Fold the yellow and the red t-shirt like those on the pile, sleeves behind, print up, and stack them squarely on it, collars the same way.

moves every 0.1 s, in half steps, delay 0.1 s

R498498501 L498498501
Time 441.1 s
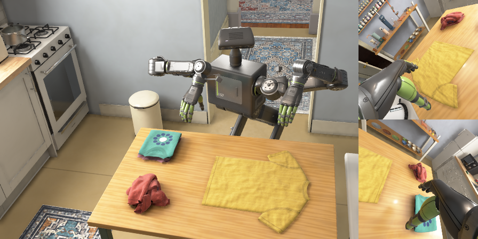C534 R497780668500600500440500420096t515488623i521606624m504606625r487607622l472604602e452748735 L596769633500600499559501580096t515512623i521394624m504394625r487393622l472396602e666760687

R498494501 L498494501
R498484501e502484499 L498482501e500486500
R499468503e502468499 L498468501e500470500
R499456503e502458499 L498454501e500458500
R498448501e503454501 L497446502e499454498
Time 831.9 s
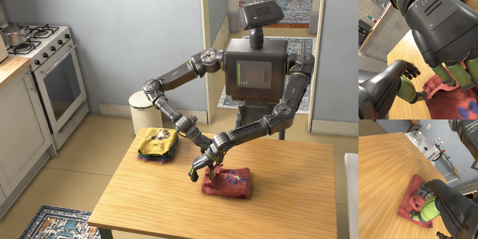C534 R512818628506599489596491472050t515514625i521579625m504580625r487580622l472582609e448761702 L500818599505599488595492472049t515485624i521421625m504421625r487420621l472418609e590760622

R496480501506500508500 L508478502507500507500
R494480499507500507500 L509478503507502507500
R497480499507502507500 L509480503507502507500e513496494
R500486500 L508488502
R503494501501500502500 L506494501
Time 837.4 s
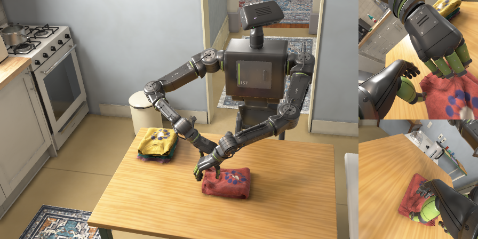C534 R511818627506600498596494471056t515512625i521582625m504582625r487582622l472585609e449761697 L506817598506600498595493471055t515488624i521418625m504418625r487418621l472415609e594759620

R507520500 L506522501
R506524501 L503522501
R504514502 L501514502500500500500
hold
hold
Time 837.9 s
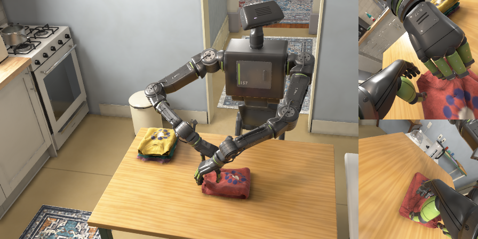C534 R512822626507600498595493471056t515512625i521582625m504582625r487582622l472585609e450764697 L506822598507600498595493471055t515488624i521418625m504418625r487418621l472415609e593762621

hold
R503498501 L504496502
R503500501 L504498502
R503504501 L503504501
R501510502 L503510501
R501514502 L502512503
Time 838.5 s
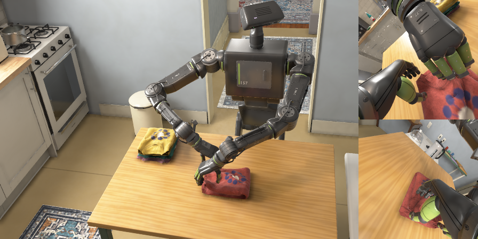C534 R512823626507600498595493471056t515512625i521582625m504582625r487582622l472585609e450764697 L507823598507600498595493471055t515488624i521418625m504418625r487418621l472415609e593762621

R501514502 L502514503
R504512502e502502496 L502514503
R504512502e502500496 L502512503
R501512502 L504512502
R501514502 L503512501
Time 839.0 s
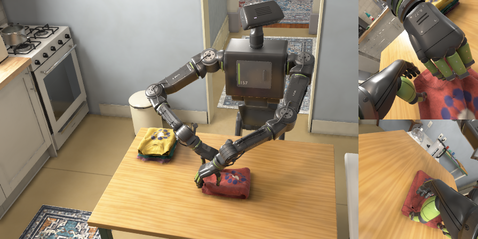C534 R512828626507600498595493471056t515512625i521582625m504582625r487582622l472585609e451765696 L506828599507600498595493470055t515488624i521418625m504418625r487418621l472415609e592764622

R503514501 L503512501
R503512501 L502512503
R501512502 L504514502
R502512503 L502512503
hold
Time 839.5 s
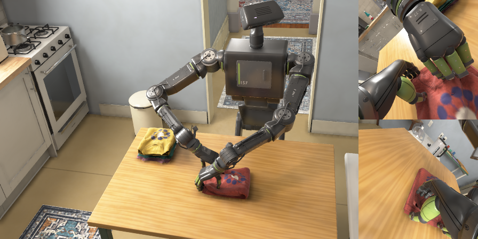C534 R512832626507600498595493471056t515512625i521582625m504582625r487582622l472585609e452767696 L507832598507600498595493470055t515488624i521418625m504418625r487418621l472415609e591766624

R503502501 L503500501
hold
hold
R506500501t500506500i500495500m500495500r500495500l500496500 L507498500t500494500i500505500m500505500r500505500l500504500
R507500500 L510498500
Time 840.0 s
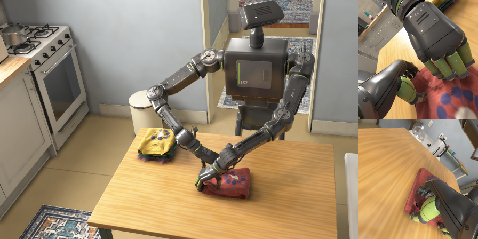C534 R513832626507600497595493471056t515512625i521582625m504582625r487582622l472585609e452768696 L507832598507600498595493470055t515489624i521418625m504418625r487418621l472415609e590766625

R510500500i500495500m500495500r500495500l500496500 L512500499t500494500i500505500m500505500r500505500l500504500
R510500500t500504500i500495500m500495500r500495500l500496500 L512500499t500496500i500505500m500505500r500505500l500504500
R509502499t500504500i500495500m500495500r500495500l500496500 L510500500t500496500i500505500m500505500r500505500l500504500
R509502499t500504500i500495500m500496500r500495500l500496500 L510500500t500497500i500505500m500505500r500505500l500504500
R510502500t500504500i500495500m500496501r500495500l500496500 L512500499t500497500i500505500m500505500r500505500l500504500
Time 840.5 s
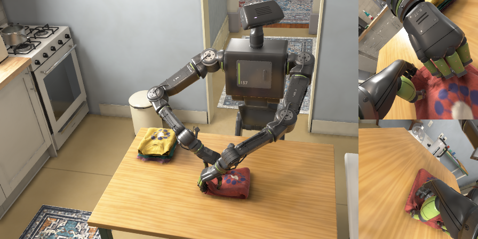C534 R515832626507600497595492471040t515518625i521574625m504573625r487574622l472577609e452768695 L509832598507600498595493470039t515481624i521426625m504427625r487426622l472422609e592767623

R510502500t500505500i500495500m500496501r500495500l500496500 L512500499t500497500i500505500m500505500r500505500l500504500
R510502500t500505500i500495500m500496501r500495500l500495500 L512500499t500497501i500505500m500505500r500505500l500505500
R510502500t500505500i500495500m500495500r500495500l500495500 L512502499t500498501i500505500m500505500r500505500l501505500
R510502500t500506499i500495500m500495500r500495500l500495500 L513502498t501497501i500505500m500505500r500505500l501505500
R510502500t500506499i500495500m500496500r500495500l500495500 L513502498t501496500i500505500m500506500r500505500l500505500
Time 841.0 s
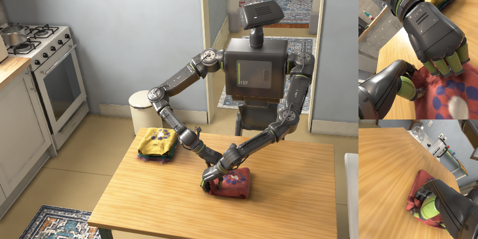C534 R517832625507600497595492471028t515523625i521566625m504566625r487566622l472570609e453769694 L511832597507600498595493470026t514474624i521434626m504434626r488433622l472429609e595767622

R509504499t500506500i500495500m500496501r500495500l500495500 L513502498t500496500i500506500m500506500r500505500l500505500
R509504499i500495500m500496501r500495500l500494500 L512502499t500496500i500506500m500506500r500505500l500505500
Rt500505500i500495500m500496501r500495500l500494500 Lt500497500i500506499m500506499r500505500l500506500
R504504502t500508499i500495500m500496500r500495500l500494500 Lt501496500i500506499m500506499r500505500l500506500
Rt500504499i500495500m500495500r500495500l501494500 Lt501496500i500505500m500506499r500506500l500506500
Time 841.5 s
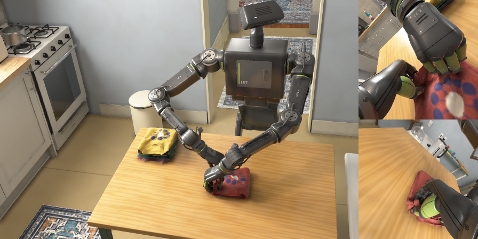C534 R518832624507600497595492471018t514526625i521559626m504559625r487559622l472562609e454769693 L512832597507600498595493470012t514469624i521442625m504442626r487440622l472438609e597767622

Ri500494500m500495500r500494500l501494500 Lt501495500i500504500m500505500r500506500l500506500
Rt501503499i500493499m500495500r500494500l500494500 Lt501494500i500505500m500506500r500506500l500506500
Ri500492499m500499500r500494500l500494500 L504504499t501498499i500506499m500506499r500506499l500506500
Ri500492499m500501500r500494499l500494500 Li500507499m500507499r500507499l500506500
Ri500493498r500495499 Lt501498499i500507498m500508498l501505500
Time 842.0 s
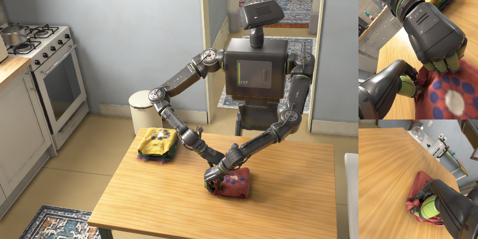C534 R519832624507600497595492471014t514525625i521553626m504556625r487552623l472553610e454769693 L512832597507600498595493470008t514469625i521446626m504446627r487448622l472447610e597767622

Rt502515497i499493497m500496499 Lm500505499
Rt503526492i499489495m500493497 Lt501484496i499506497m501504497
Rt504533488i498486494m501491497 Lt503473491i498511495m501506496
Rt504531488i498486494 Lt504466487i498515493m501508495
hold
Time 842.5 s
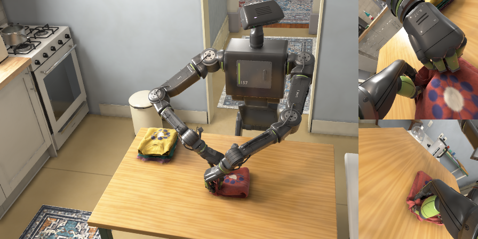C534 R518832624507600497595492471005t514531624i522549625m504553624r487549622l472549610e454769693 L512832597507600498595493470004t515468625i520449625m504448626r487451622l473451610e597767622

Rt504529489i497485493m500492497
Rt504530489m500491497 Li498516493m501511495
Rt504531488 Li497517493
Ri498483492
Rm500491496 Lt504469487
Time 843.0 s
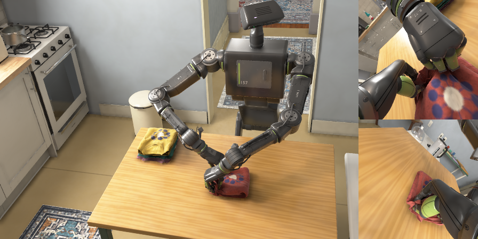C534 R518832624507600497595493471003t512533624i519549625m504552625r487549622l473549610e454769693 L512832597507600498595493470003t515467625i523449626m505448627r487451622l473451610e597767622

Lm500512494
hold
Rt505531487m501490496
Lt503467486i494516493m502513494
hold
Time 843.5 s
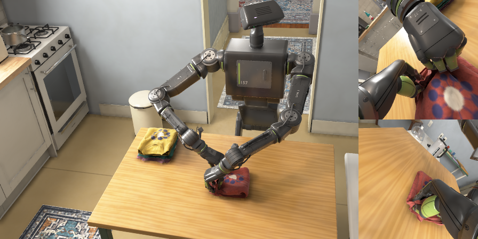C534 R518832624507600497595493471003t513532624i522549625m503551625r487549622l473549610e454769693 L512832597507600498595493470003t516467625i525450625m503448627r487451622l473451610e597767622

hold
Lm498512494
hold
hold
hold
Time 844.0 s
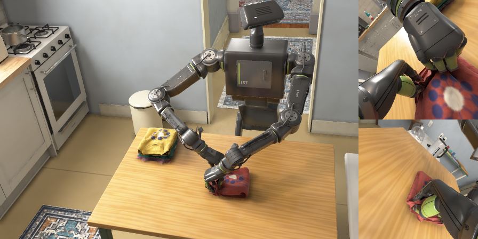C534 R519832624507600497595493471003t513532624i522549625m503551625r487549622l472549610e454769693 L512832597507600498595493470003t515467625i522451625m504448627r487452622l473451610e597767622

Li497516492
hold
hold
hold
hold
Lm501513494
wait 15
R502500503 L507498500
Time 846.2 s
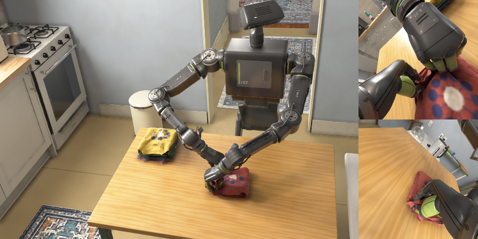C534 R519832624507600497595493471003t513532624i522549625m503551625r487549622l473549610e454769693 L512832597507600498595493470003t515467625i523450625m503448627r487452622l473451610e597767622

R504492502 L507490500
R507482500502500503500t505532487 L509480499501498502500e512488489
R512474499 L509472499
R514470500501500502500 L512468499501500504500
R513470498501500502500 L512468499
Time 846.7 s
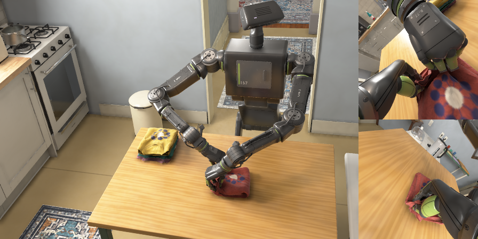C534 R520828624505600498596494471002t513533624i522549625m503552626r487549622l473549610e454768692 L514828596506600498596494471003t515467625i523450625m503448627r487452622l473451610e600765620

R513470498501500504500 L512470499
R513472498 L513472498502500503500
R515472497501500502500e500484483 L515472497
R517472496502500503500 L518472498501500504500
R519472496m502489495 L519472496
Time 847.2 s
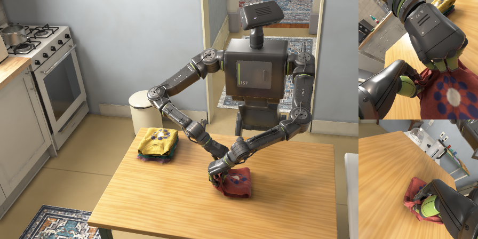C534 R523821623503600499596497471002t513533624i523549625m503552626r487549622l473549610e454764688 L516821595503600499596497471003t515467625i523450625m503448627r487452622l473451610e605763617

R519474496501500504500 L521474495502500503500
R517480496 L518478498
R513486498 L512484499
R506492501 L507490500498500501500
hold
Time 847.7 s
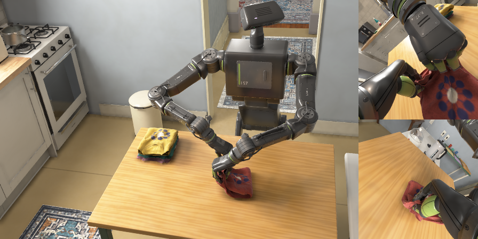C534 R527816622500600500596500471002t514533624i523549625m506552626r487549622l473549610e455762684 L520815594500600500596500471003t515467625i523450625m503448627r487452622l473451610e611762615

hold
R503498501
hold
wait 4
R512490499 L511490498
R522480497 L521480495e517484493
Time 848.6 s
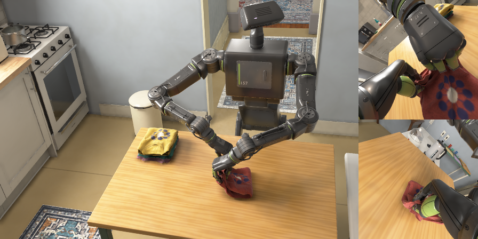C534 R527816622500600500596500471002t514533624i523549625m506552626r487549622l473549610e455762684 L520815594500600500596500471003t515467625i523450625m503448627r487452622l473451610e612762615

R533468492 L532468493
R539460490 L539460490
R539456490 L539456490
R536454492 L536456492
R532452493 L533452492
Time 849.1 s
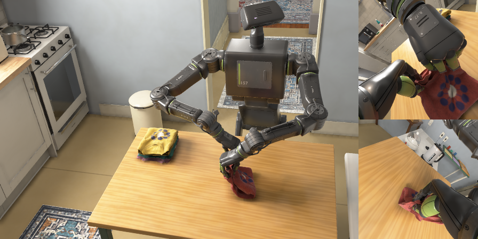C534 R536806619500600500596500471002t514533624i523549625m506552626r487549622l473549610e458759678 L529806592500600500596500471003t515467625i523450625m503448627r487452622l473451610e620757612

R529450492 L532450493
R528448495 L531448496
R527446496500498500500 L529444497500498500500
R523442499500496500500 L528442498500496500500
R521444503500496500500 L524444500500496500500e522470497
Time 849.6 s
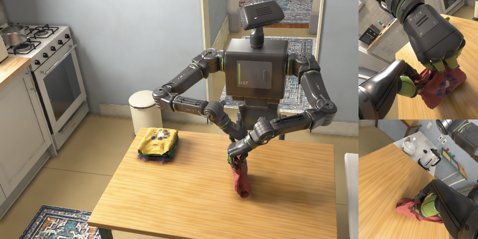C534 R543792617500600500596500472002t514533624i523549625m506552626r487549622l473549610e462754671 L537792590500600500596500472003t515467625i523450625m503448627r487452622l473451610e628751611

R516450506500496500500 L519450506500496500500
R510456508500492500500 L513458508502492499500
R499464513500486500500 L505464514502486499500
R488470518500480500500e496482501 L501470516500480500500
R477474523500478500500 L499474523500478500500
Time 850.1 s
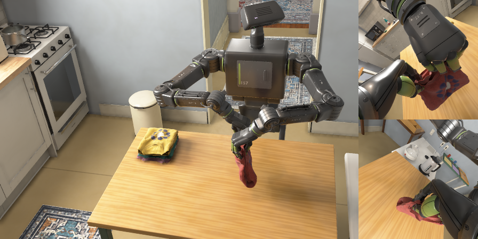C534 R545781619500600500598500481002t514533624i523549625m506552626r487549622l473549610e464749667 L541780591500600500598500481003t515467625i523451625m503448627r487452622l473451610e633745610

R472476526500478500500 L498476526499478498500
R470478528500478500500 L496478527500478500500
R469482526500476500500 L496482527502478499500
R471486525500476500500 L498486526502478499500e510476500
R474490522501478502500 L500488524500478500500e507478500
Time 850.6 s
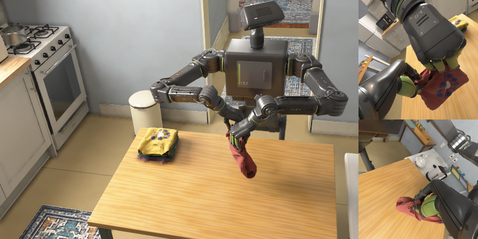C534 R537775626500600499600500503002t514533624i523549625m506552627r487549622l473549610e460746671 L540775598500600500600500502002t514467625i523451625m503448628r487452622l473451610e637740611

R479490522501478502500 L500490524500478500500
R477492520502478499500 L499492527500476500500
R476494521502478499500 L499494527499476498500
R476494521501478502500 L498494526499478498500
R477494520501478502500 L499494527500478500500
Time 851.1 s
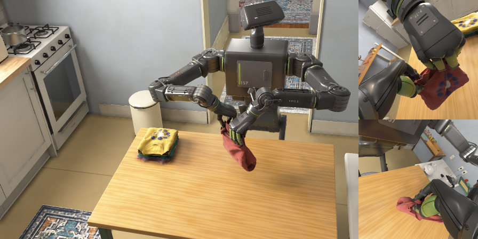C534 R530773631501600500597499524002t514533624i523549625m506552627r487549622l473549610e458746674 L539773604500600500597500524002t514467625i523451625m503448628r487452622l473451610e639735611

R478492517500478500500 L499492527500478500500
R478492517500478500500 L499494527502478499500
R478494517501478502500 L498494528502476499500
R479494519501476502500 L498492528499476498500
R478492517500478500500 L498492528499478498500
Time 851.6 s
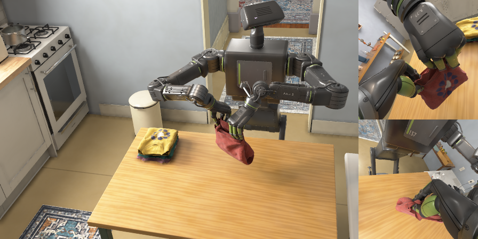C534 R524772636500600501590500544002t514533624i523549625m506552627r487549622l473549610e457746675 L538772611500600500589500545002t513467625i523451625m503448628r487452622l473451610e637732611

R480492516500478500500 L499494530500478500500
R480492516500478500500 L499494530500478500500
R480492516500478500500 L498492528500478500500
R480494516501478502500 L496492529501478497500
R481494515501478502500e497488502 L497494531501478497500
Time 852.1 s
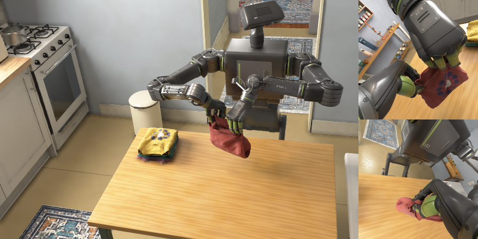C534 R517770640501600500578499563002t514533624i523549625m506552627r487549622l473549610e456746676 L537770619500600500578500563002t513467625i523451625m503448628r487452622l473451610e631729610

R481492515498478501500e497482502 L497494531500478500500
R481492515500478500500e493478507 L497492531500478500500
R483492514500478500500e497474502 L497492531499478498500
R483492514500476500500e497472502 L497494531499476498500
R483492514501478502500e497472502 L497494531500478500500
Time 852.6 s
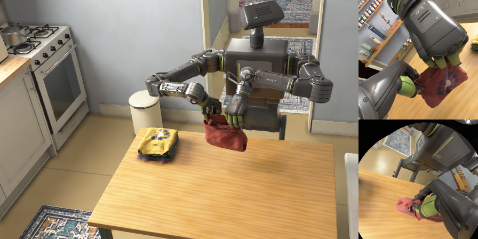C534 R512769644501600500563500578002t514533624i523549625m506552627r487549622l473549610e455741677 L535769627500600500563500578002t513466625i523451625m503448628r487452622l473451610e621724611

R488494511501484502500e497480502 L498492526500482500500i496516493
R493494507500488500500e499486503 L498494518499488498500
R496496505e498492504 L500498510502494499500
Lt505467486
R503498501 L506496501500500500500
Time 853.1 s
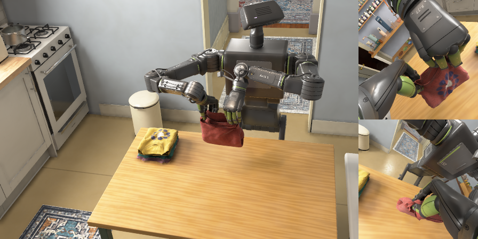C534 R509768646501600500553499585002t514534624i523549625m506552627r487549622l472549610e454736678 L534768632500600500553500585002t513467625i523452625m503448628r487452622l473451610e613721612

hold
hold
hold
hold
hold
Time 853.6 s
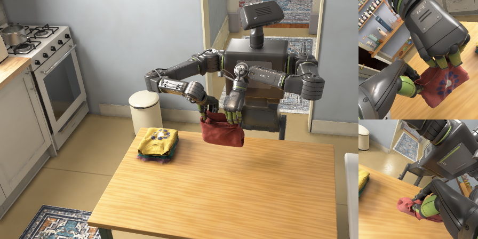C534 R509768645500600500553499585002t514533624i523549625m506552627r487549622l472549610e454736678 L534768632500600500553500585002t513467625i523452625m503448628r487452622l473451610e613721612

hold
hold
hold
hold
hold
hold
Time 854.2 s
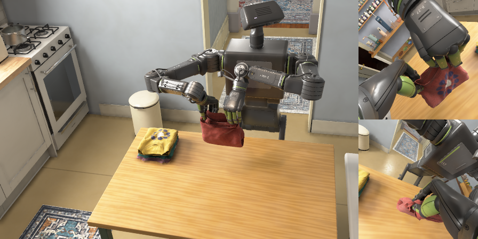C534 R509768645500600500553499585002t514534624i523549625m506552627r487549622l472549610e454736678 L534768632500600500553500585002t513467625i523452625m503448628r487452622l473451610e613721612

hold
hold
B499498501
B496492503
B492483506
L497498507 B487475509
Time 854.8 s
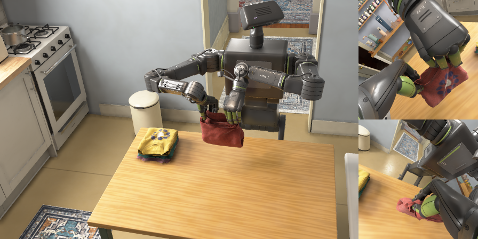C534 R508768647500600501552499585002t514534624i523549625m506552627r487549622l472549610e452736680 L533768634500600501552500586002t513467625i523452625m503448628r487452622l473451610e612721615

Li496515493 B484468512
B481461514
R498498504 Lt506466486 B478455516
B475451518
B474447520
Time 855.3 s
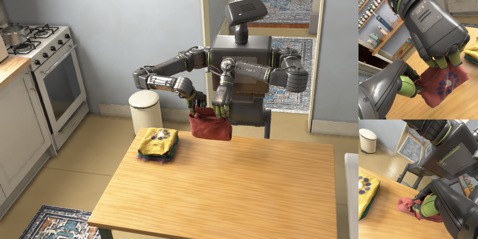C534 R494768659500600501548499588002t514534624i523549625m506552627r487549622l472549610e439736687 L520768647500600500548500588002t512467625i521452625m503448628r487452622l473451610e602721630

Li498516492 B473444521
B471441522
B471440522
B471440522
B471441521
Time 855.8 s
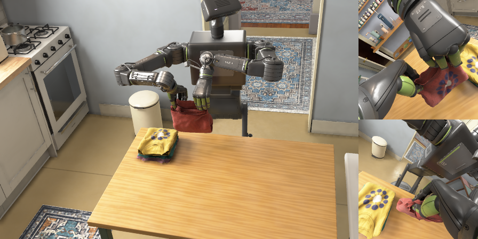C534 R472768676500600500541499591002t515534624i523549625m506552627r487549622l472549610e416736699 L499768666500600500540500592002t512466625i521451625m503448628r487452622l473451610e583722655

B472443520
B474447520
B476450519
B478455517
B481461514
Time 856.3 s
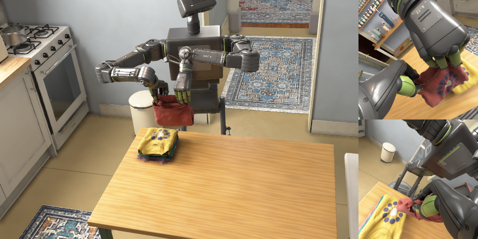C534 R450768690500600501533499594002t515534624i523549625m506552627r487549622l472549610e392736709 L478768683500600500533500594002t512466625i521451625m503448628r487452622l473451610e562722679

B483467512
B487474509
B491482507
B495489504
hold
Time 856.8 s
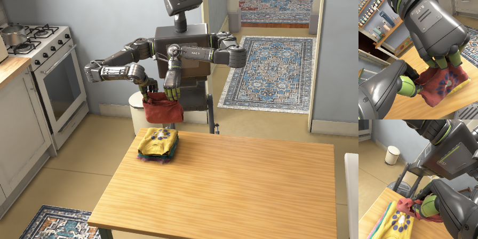C534 R439768697501600500530499595002t515534624i523549625m506552627r487549622l472549610e379736714 L467768690500600500529500596002t512466625i521451625m503448628r487452622l473451610e550722691

hold
hold
hold
hold
hold
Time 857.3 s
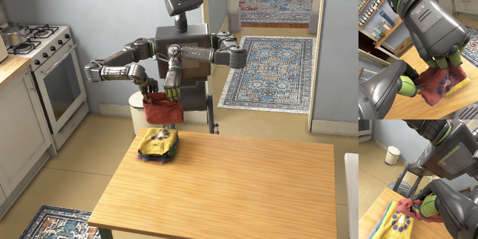C534 R439768696500600501530499595002t515534624i523549625m506552627r487549622l472549610e378736714 L467768690500600500529500596002t512466625i521451625m503448628r487452622l473451610e549722691

hold
hold
hold
hold
hold
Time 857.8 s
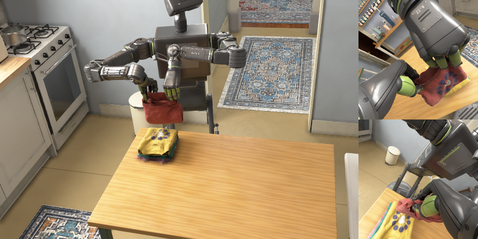C534 R439768697500600501530499595002t515534624i523549625m506552627r487549622l472549610e378736714 L467768690500600500529500596002t512466625i521451625m503448628r487452622l473451610e549722691

hold
hold
hold
L502498503
hold
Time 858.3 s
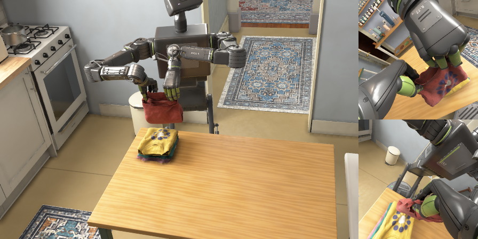C534 R439768697500600501530499595002t515534624i523549625m506552627r487549622l472549610e378736714 L467768690500600500529500596002t512466625i521451625m503448628r487452622l473451610e548722691

hold
hold
hold
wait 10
R501500504 L502500503
R499510513 L500512510
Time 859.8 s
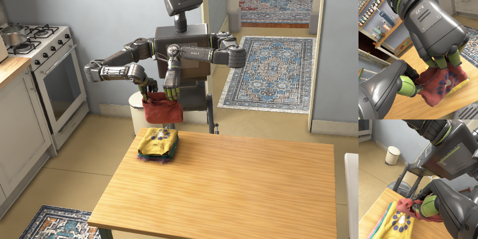C534 R439768697500600501530499595002t515534624i523549625m506552627r487549622l472549610e378736714 L467768690500600500529500596002t512466625i521451625m503448628r487452622l473451610e548722691

R497522521500502500500 L498524518500502500500
R499528523 L497528521
R499528523498502501500 L499528520500502500500
R499528520 L501528516
R500526514 L502528513500502500500
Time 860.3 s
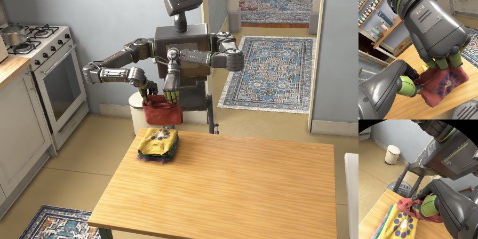C534 R438775702500600500531500595002t515534624i523549625m506552627r487549622l472549610e375739717 L466775695500600500531500595002t512466625i521451625m503448628r487452622l473451610e546725691

R501528512500502500500 L502526511
R502526511 L502526511
R502526511 L502528511
R501524509 L503526508498502501500
R502524506 L502526506
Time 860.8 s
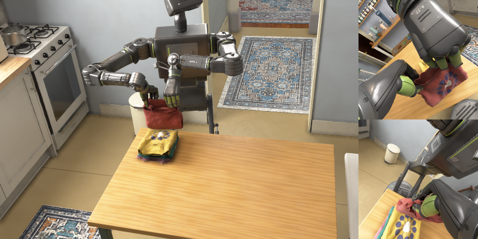C534 R438783704500600500532500595002t515534624i523549625m506552627r487549622l472549610e373743720 L465783697500600500532500595002t512466625i521451625m503448628r487452622l473451610e545730690

R502524503 L502524503500500500500
R502524499e500502500 L502522499
R498524494e500504500 L502522492e500508500
R498520487500502500500 L500522486
R498520482 L498520482
